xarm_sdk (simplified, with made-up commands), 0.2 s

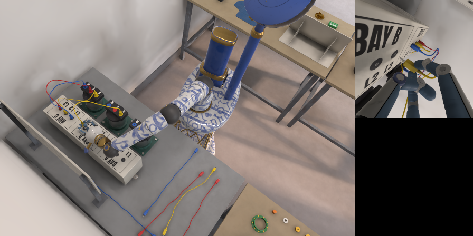R 531 -476 191, -32 -90 -31, -9 -30 95, 20, tips 0 28 100, 12 2 145, -12 3 145. Base. Camera 963 143 1488, -47 -13 -87, -42 91 8
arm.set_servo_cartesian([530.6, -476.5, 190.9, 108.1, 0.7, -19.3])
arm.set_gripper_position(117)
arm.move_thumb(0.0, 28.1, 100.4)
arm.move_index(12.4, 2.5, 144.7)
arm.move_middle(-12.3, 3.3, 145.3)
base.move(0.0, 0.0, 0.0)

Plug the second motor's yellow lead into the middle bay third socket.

arm.set_servo_cartesian([530.8, -475.6, 183.7, 108.2, 1.1, -17.9])
arm.set_gripper_position(29)
arm.move_index(-1.4, 2.3, 138.4)
arm.move_middle(1.7, 1.8, 139.0)
base.move(0.0, 0.2, 0.0)
